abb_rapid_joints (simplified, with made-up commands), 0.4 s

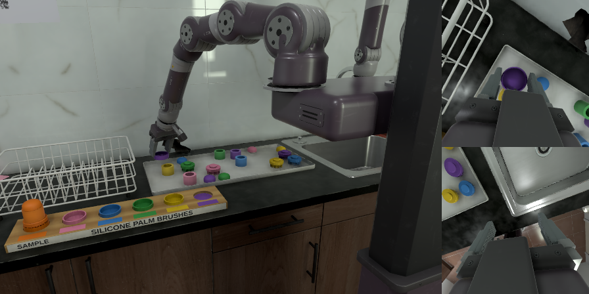R joints 12 8 50 115 -5 -1 5, 327 -245 200, 12 -3 -99, -21 -98 0, 94. L joints 22 79 4 64 2 5 -2, 617 408 80, 43 17 -89, 36 -93 0, 57. Torso joints 914. Base. Camera -492 554 451, 89 -32 -31, -34 -94 -2
T_ROB_R: MoveAbsJ [12.1,8.5,50.2,114.9,-5.1,-0.9,5.0], v10, fine, tool0;
T_ROB_R: g_MoveTo 94.0;
T_ROB_L: MoveAbsJ [21.5,79.5,4.1,63.8,2.2,4.9,-2.4], v10, fine, tool0;
T_ROB_L: g_MoveTo 56.8;
Set_torso [913.9];
Set_base [0.0,0.0,0.0];

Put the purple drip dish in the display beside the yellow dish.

T_ROB_R: MoveAbsJ [12.1,8.6,50.0,114.9,-5.1,-0.9,5.0], v10, fine, tool0;
T_ROB_L: MoveAbsJ [23.5,62.6,16.6,88.3,-1.6,-14.7,1.3], v300, fine, tool0;
T_ROB_L: g_MoveTo 52.5;
